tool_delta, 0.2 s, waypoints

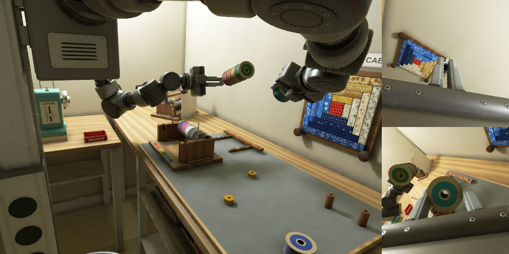R 275 99 679, -3 36 93, 88 46 -15, 56. L 124 115 969, 96 0 30, -10 -94 32, 9. Base. Camera 1206, 1 31 95, 100 -4 0

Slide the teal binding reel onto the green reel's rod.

R520448510514514498490 L500500500500500499492 B500500500
